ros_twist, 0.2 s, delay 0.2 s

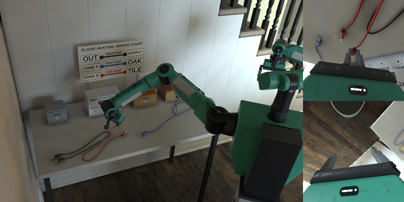R 501 5 393, 0 0 -100, 0 100 0, 110. L 213 817 65, 49 -9 -87, 18 98 0, 13. Base. Camera -1143 284 1226, 80 20 -56, 28 -96 6

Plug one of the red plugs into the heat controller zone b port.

right_twist: {linear: {x: 0.000, y: 0.000, z: 0.000}, angular: {x: 0.00, y: 0.00, z: 0.00}}
right_gripper: {position: 0.110}
left_twist: {linear: {x: 0.142, y: 0.034, z: 0.017}, angular: {x: 0.02, y: 0.00, z: 0.90}}
left_gripper: {position: 0.000}
cmd_vel: {linear: {x: 0.000, y: 0.000}, angular: {z: 0.00}}
